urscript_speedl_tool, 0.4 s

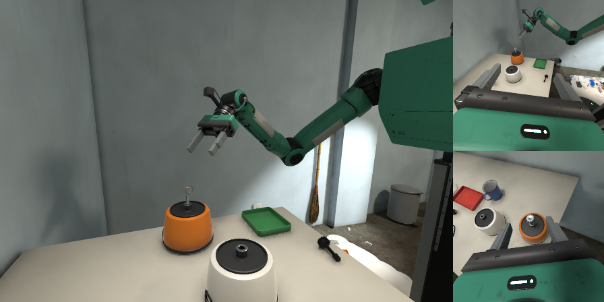R -68 106 585, -44 63 -64, -81 2 59, 70. L 362 -33 160, -60 25 76, 80 24 56, 110. Camera 348, 0 19 98, 100 -1 0

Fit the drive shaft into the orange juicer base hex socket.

halt
